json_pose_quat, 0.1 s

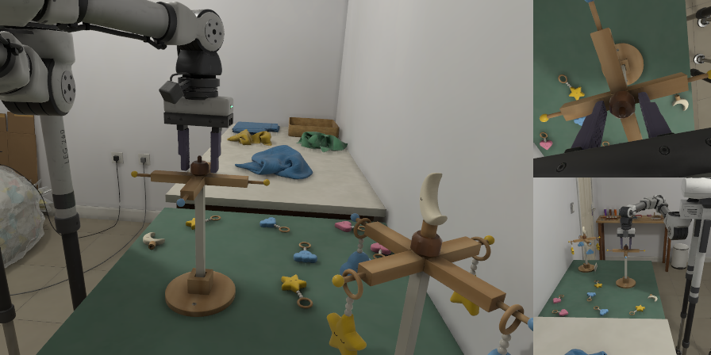R 559 9 275, 0 -1 -100, -99 -12 0, 43. Base. Camera 815 -581 456, -21 93 -30, 97 23 5
{"arm": {"position": [0.559, 0.009, 0.275], "rotation": [0.001, 0.748, -0.663, 0.002], "gripper": 0.043}, "base": [0.000, 0.000, 0.000]}

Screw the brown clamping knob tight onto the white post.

{"arm": {"rotation": [0.005, 0.887, -0.462, 0.001]}}
